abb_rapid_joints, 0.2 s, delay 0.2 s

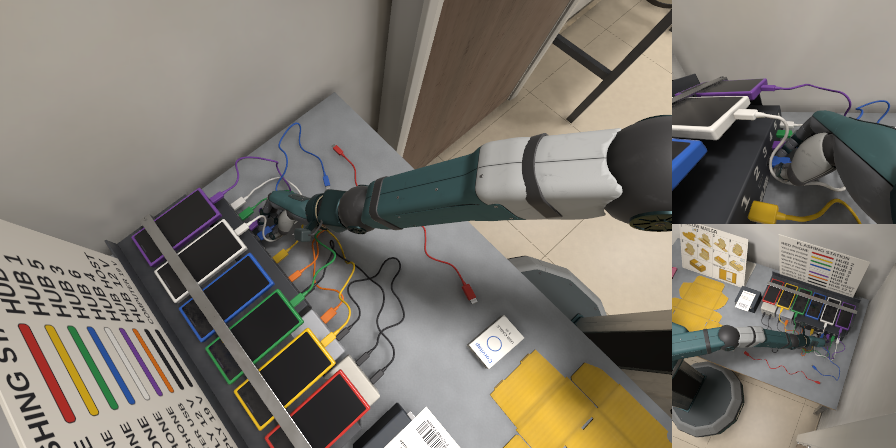R joints -37 93 45 -12 62, 667 505 43, 6 72 -70, 99 -14 -6, 1, tips 10 38 124, 15 62 127, 6 45 62. Torso joints 814. Base. Camera 396 501 719, 27 -16 -95, -64 -77 -5
MoveAbsJ [-37.1,93.1,45.0,-12.0,62.4], vmax, fine, tool0;
g_MoveTo 1.2;
Set_thumb [9.6,37.5,123.8];
Set_index [15.1,62.0,126.8];
Set_middle [6.4,45.4,62.1];
Set_torso [814.5];
Set_base [0.0,0.0,0.0];

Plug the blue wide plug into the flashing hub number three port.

MoveAbsJ [-37.4,93.5,44.3,-11.8,62.4], vmax, fine, tool0;
g_MoveTo 0.0;
Set_thumb [15.7,49.4,120.8];
Set_index [18.1,43.1,120.8];
